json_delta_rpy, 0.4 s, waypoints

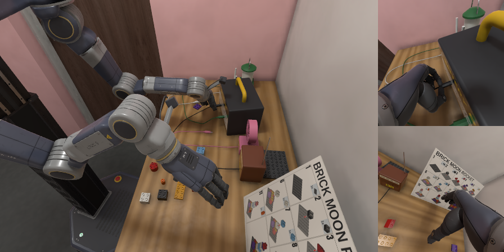R 600 -56 237, 0 0 -100, 100 0 0, 96, tips 15 -12 123, 21 106 124, 4 106 125, -13 107 122, -28 104 102. L 511 444 41, 39 8 -92, 43 -90 10, 0, tips 17 -37 106, 20 -54 108, 6 -45 63, -10 -43 56, -22 -42 51. Base. Camera 689 -282 693, -28 64 -72, 94 34 -7

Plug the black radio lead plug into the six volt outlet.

{"right": {"position": {"x": 0.3, "y": -0.1, "z": -0.3}}, "left": {"position": {"x": 8.0, "y": -0.2, "z": 2.3}, "rotation": {"roll": 0.2, "pitch": -0.4, "yaw": -0.4}, "thumb": {"thumb_x": 1.6, "thumb_y": -11.0, "thumb_z": -6.3}, "index": {"index_x": 1.3, "index_y": 11.4, "index_z": -6.9}, "middle": {"middle_x": 0.0, "middle_y": 0.0, "middle_z": 0.5}, "ring": {"ring_x": -0.4, "ring_y": 0.3, "ring_z": 0.5}, "little": {"little_x": 0.4, "little_y": 0.0, "little_z": 0.0}}, "base": {"forward": 0.1, "left": 0.0, "turn_left": 0.0}}
